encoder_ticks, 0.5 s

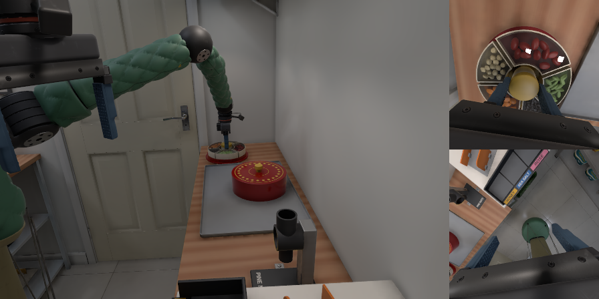R joints 113 22 -85 104 -66 97 -96, 637 80 1306, 0 0 -100, 0 -100 0, 110. L joints 126 51 107 82 55 52 -83, 180 1071 910, 0 0 -100, 56 -83 0, 56. Torso joints 688. Base. Camera 983 -77 1411, -54 76 -35, 82 56 -5
3334,2303,1076,3233,1295,3153,957,110,3481,2630,3261,2977,2674,2645,1106,56,688,0,0,2048

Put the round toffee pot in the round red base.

3334,2303,1076,3233,1295,3153,957,110,3480,2630,3261,2975,2673,2645,1108,67,688,0,0,2048
